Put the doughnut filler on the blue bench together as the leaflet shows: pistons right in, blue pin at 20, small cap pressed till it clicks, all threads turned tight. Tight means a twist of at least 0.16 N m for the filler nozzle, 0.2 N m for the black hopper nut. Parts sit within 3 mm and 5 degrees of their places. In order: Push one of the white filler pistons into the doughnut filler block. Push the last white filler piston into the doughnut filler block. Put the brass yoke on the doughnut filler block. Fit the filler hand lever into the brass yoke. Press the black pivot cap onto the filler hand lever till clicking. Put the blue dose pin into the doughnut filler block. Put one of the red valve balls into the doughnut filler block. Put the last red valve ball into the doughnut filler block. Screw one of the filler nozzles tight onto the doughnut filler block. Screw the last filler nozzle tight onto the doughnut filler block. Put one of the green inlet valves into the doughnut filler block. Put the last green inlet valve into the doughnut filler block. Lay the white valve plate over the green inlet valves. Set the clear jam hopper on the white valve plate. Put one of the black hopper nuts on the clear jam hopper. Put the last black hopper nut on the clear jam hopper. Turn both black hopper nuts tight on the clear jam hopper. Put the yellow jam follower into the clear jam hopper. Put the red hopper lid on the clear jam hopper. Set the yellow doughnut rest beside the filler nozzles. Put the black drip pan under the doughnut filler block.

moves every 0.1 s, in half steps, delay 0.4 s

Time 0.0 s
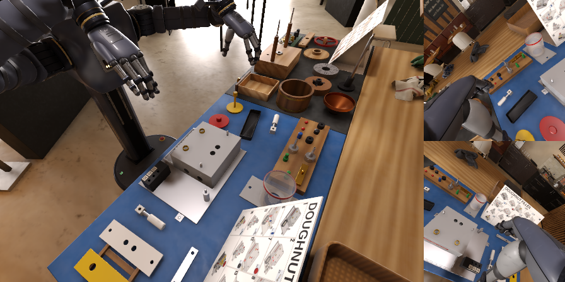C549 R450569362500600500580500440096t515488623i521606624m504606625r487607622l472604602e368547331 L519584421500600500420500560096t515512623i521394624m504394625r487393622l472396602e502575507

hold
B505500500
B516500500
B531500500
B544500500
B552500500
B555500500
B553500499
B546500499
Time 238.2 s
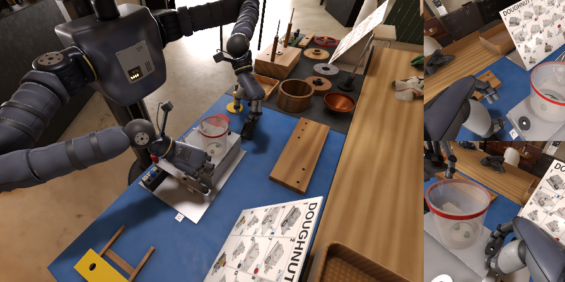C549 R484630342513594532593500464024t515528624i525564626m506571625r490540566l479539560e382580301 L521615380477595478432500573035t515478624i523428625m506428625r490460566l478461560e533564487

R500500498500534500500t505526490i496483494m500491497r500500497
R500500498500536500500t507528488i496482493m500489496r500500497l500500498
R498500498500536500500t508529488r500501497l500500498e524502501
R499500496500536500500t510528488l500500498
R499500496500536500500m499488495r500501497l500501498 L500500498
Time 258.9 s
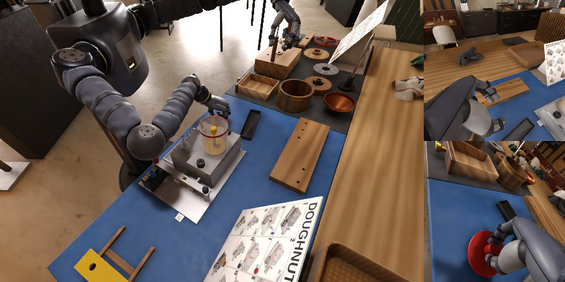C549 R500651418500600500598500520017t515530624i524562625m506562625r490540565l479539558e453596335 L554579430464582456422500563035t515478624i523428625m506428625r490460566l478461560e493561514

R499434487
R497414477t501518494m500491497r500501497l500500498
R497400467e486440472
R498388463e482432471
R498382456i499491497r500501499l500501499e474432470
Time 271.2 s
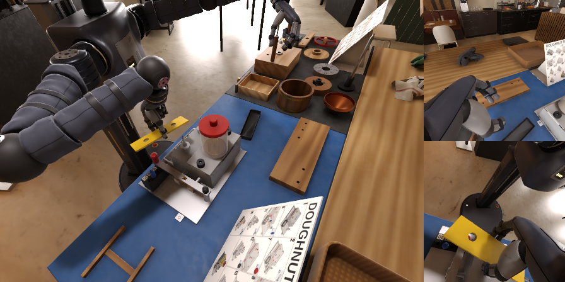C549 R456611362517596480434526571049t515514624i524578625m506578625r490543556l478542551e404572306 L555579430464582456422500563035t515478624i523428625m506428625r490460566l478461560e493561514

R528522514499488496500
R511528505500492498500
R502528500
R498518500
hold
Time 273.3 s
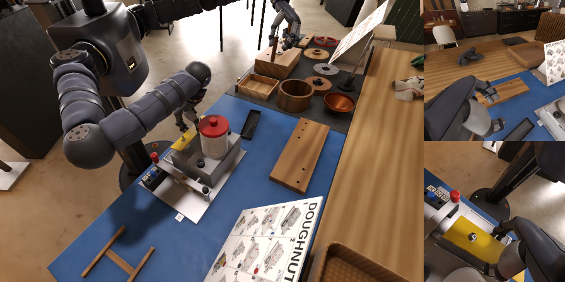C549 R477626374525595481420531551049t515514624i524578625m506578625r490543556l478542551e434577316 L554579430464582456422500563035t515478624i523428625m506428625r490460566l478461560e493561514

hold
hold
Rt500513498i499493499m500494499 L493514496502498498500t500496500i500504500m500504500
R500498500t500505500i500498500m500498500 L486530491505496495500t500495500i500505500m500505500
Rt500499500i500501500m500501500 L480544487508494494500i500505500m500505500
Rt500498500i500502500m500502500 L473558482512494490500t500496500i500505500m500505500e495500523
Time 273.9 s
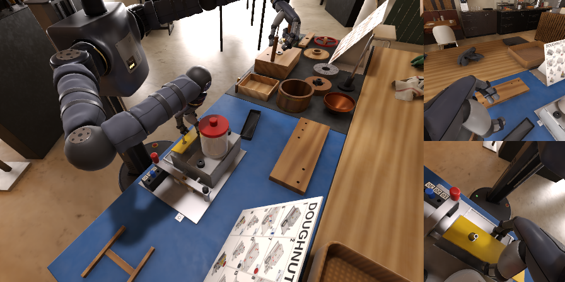C549 R476629374525595482420531551049t515514624i524578625m506578625r490543556l478542551e434578316 L554578430464582456422500563035t515478624i523428625m506428625r490460566l478461560e493561514

Rt500497500i500503500m500503500 L466574476517490487500t500496500e493494523
R498498500t500496500i500504500m500504500 L459586472520488486500t500498500i500501500m500501500e495492515
R496492501t500497500r500500501l500500501 L454598469524486485500t500492498i500505499m500504499r500500498l501500498
R493484503t500499500r500500503l501498503 L450604466526484483500t500499500i500501500m500501500r500500499l501500500
R490476506r500499503l501497504e498482498 L451608464529484482500t500495499i500503499m500503499r500500499l500500499
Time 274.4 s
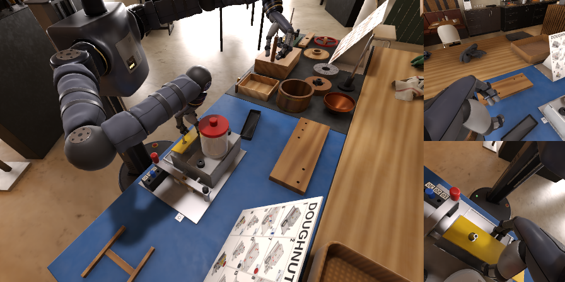C549 R477629374525595482420531551053t515512624i524580626m506580626r490543556l478542551e434578316 L550588427470587460420500560024t515473624i523434625m506434625r490460566l478461560e492562519

R488468506500504500500r500498506l500499503 L453606465528484484500t500503501i500498500m500499500r500500501l500500501
R486462499502510502500r500499504l500499502 L456602469528484486500
R484460488503516503500r500500504l500500502 L461594473525486487500m500498501
R483466467503524503500r500500502 L472582479518488492500e508522438
R481472447503528505500r500500502l501500502 L481568485513492495500e504520448
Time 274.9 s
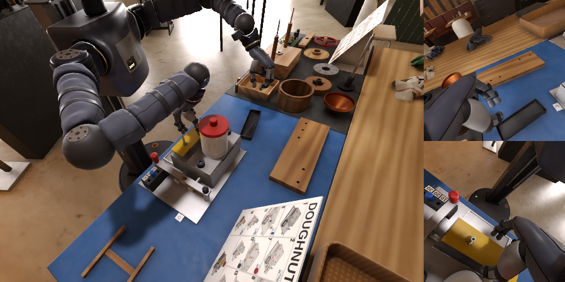C549 R475626375525595482420531551060t515509624i524584626m506584626r490542559l479540554e434576316 L539616419488597479413500548014t515467624i523439625m506438625r490460565l479461559e492559516

R479476432505534505500r500500502 L490552492509496496500
R476480423507538506500l500500502 L497538497
R475482421507540506500r500499501l500500502 L500518500
R475486421507542506500
R470488413507548504500
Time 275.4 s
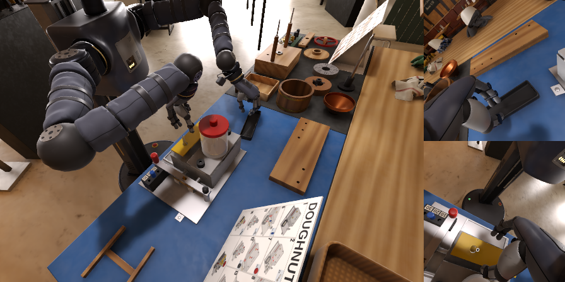C549 R470616368519596480430528566060t515509624i524584626m506584626r490541564l478540557e425573312 L530641413499600498407500538018t515470624i524437625m506437625r490460566l479461560e494564499

R466492404509552504500
R463496399512554503500
R464500397510554502500
R462504395510556500500
R460508395511556498500
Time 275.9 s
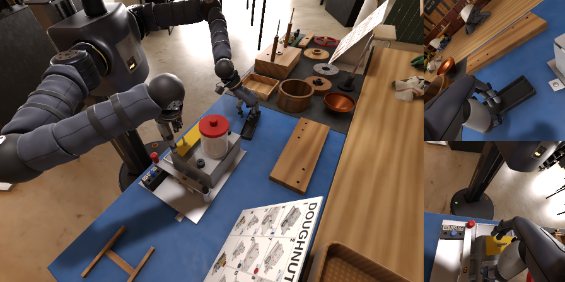C549 R463611345507598482461519590060t515509624i524584626m506584626r490540566l478539559e401573306 L529646413500600500407500537018t515470624i524437625m506437625r490460566l479461560e495567497

R461510399509552498500
R462514405509546498500
R469514419507538497500
R474512435504530499500
R480510450502522498500 L502502502
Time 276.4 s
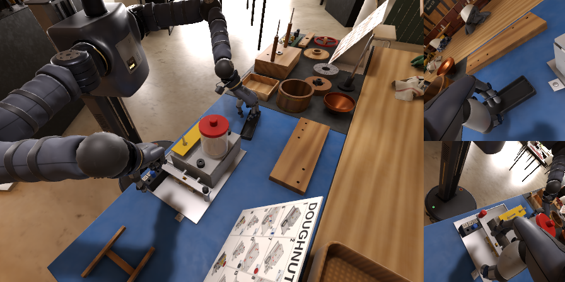C549 R452612317499600493513507599060t515509624i524584626m506584626r490540566l478539559e377572308 L529646413500600500407500537018t515470624i524437625m506437625r490460566l479461560e495567497

R486508464500516498500e489506502
R494504482500508498500 L500502500
R499500496
hold
hold
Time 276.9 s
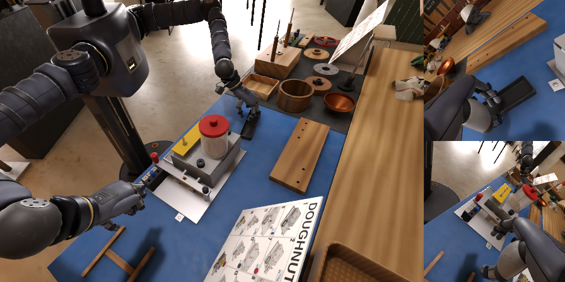C549 R444615296499600500545500589060t515509624i524584626m506584626r490540566l478539559e368571310 L529646413500600500407500537018t515470624i524437625m506437625r490460566l479461560e495567497

hold
hold
L500510502
L502520502
L502526502500498500500
L500524500
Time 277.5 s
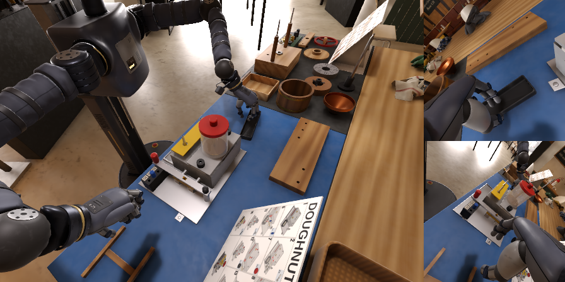C549 R443616294500600500549500587060t515509624i524584626m506584626r490540566l478539559e368572310 L529646413500600500407500537018t515470624i524437625m506437625r490460566l479461560e495567497

L500520500
L500514500
L500508500
Lt500496500i500503500m500504500
Lt500495500i500504500m500505500
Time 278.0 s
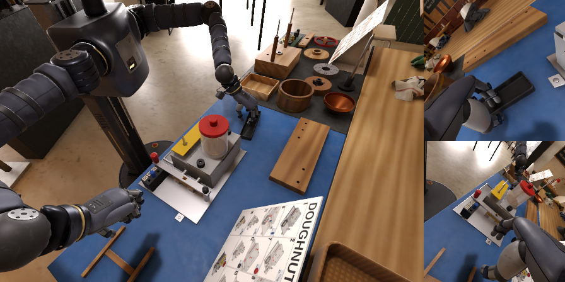C549 R443616294500600500548500587060t515509624i524584626m506584626r490540566l478539559e368572310 L530652413500600500407500537018t515470624i524437625m506437625r490460566l479461560e495571496

L500500500t500495500m500505500
Lt500496500i500504500m500506500
Lt500496500i500504500m500505500
Lt500496500i500504500m500506500
Lt500496500i500504500m500505500
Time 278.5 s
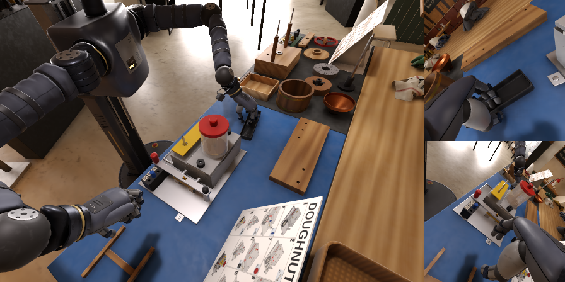C549 R443616294500600500548500587060t515509624i524584626m506584626r490540566l478539559e368572310 L530653413500600500407500537011t515466624i524440625m506441625r490460566l479461560e495572496

Lt499500500i500504500m500501499
Li500504500
Lt500492498i499502499m499505498
L500496502t502481493i498506497m499510496r500500497l500499498
L500488502t503472488i497510495m499514493l501500497
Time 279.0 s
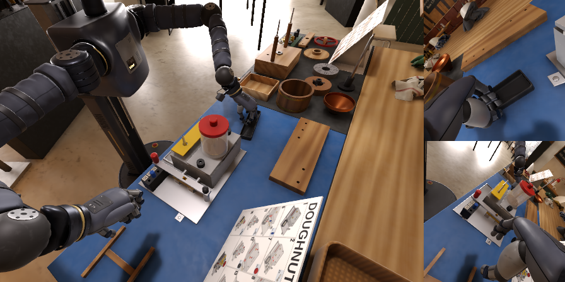C549 R443616294500600500548500587060t515509624i524584626m506584626r490540566l478539559e368572310 L530653413500600500407500537001t515462625i524446625m507447626r490460566l479461560e495572496

L498476500t504471487i497512495m499515492r500500497l501500497
L493462505500502498500t503473487i498513494r500500497l501499497e499468506
L483450511r500500497l501499498
L463440520500502498500m501514492r500500497l500500498
L442434528498504498500r500499497l500500498
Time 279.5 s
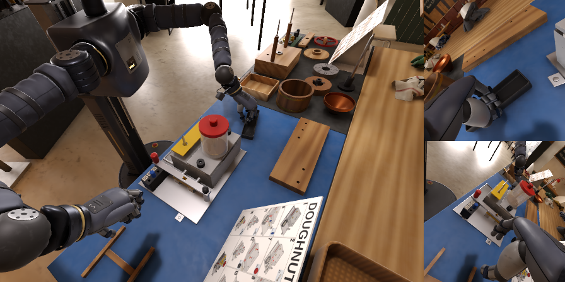C549 R443616294500600500548500587060t515509624i524584626m506584626r490540566l478539559e368572310 L530652413500600500407500537000t515460624i523447625m507448625r490460563l479461557e495571496

L428426537498506498500e490444555
L415420540498506498500r500499497l500499498e484438552
L404422536498506498500e482440545
L395430528500508498500e481448529
L389446512500508498500r500499499l500499499e485456501
